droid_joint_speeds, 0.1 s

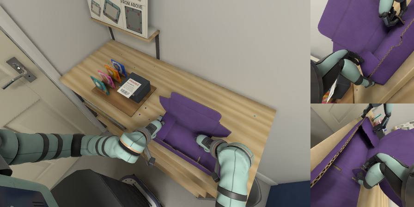R joints 37 25 -19 86 86 -92 -34, 527 -125 25, 25 -2 -97, 9 100 0, 0, tips 16 32 90, 16 43 91, 6 37 53. L joints 27 6 -43 115 19 -126 87, 435 49 65, 21 17 -96, -97 -7 -23, 59, tips 13 -3 105, 18 -72 105, -2 -76 103. Torso joints 290. Base. Camera 281 -133 646, 36 40 -84, 68 -73 -6

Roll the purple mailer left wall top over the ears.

[0.00, 0.00, 0.00, 0.00, 0.00, 0.00, 0.00, 1.00, 0.007, 0.009, -0.002, 0.001, 0.006, 0.013, 0.000, 0.000, 0.000, 0.06, -0.32, -0.03, -0.32, -0.23, -0.51, -0.02, 0.31, 0.000, 0.000, 0.000, 0.010, 0.007, -0.001, 0.000, 0.000, 0.000, 0.000, 0.000, 0.000, 0.00]
